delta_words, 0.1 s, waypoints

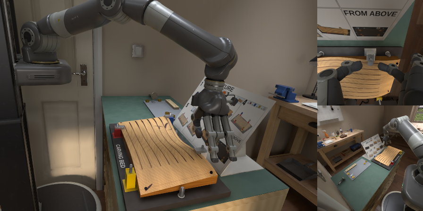R 178 297 567, -2 100 -4, 28 -3 -96, 40, tips 0 -32 159, 30 115 165, 0 30 161, -30 116 165. Base. Camera 407, 3 32 95, 100 -9 0

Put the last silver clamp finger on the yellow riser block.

R left 16 up 26 away 63 tipaway 0 open 5t500497499i500509493m500502500r500508493 B500500500
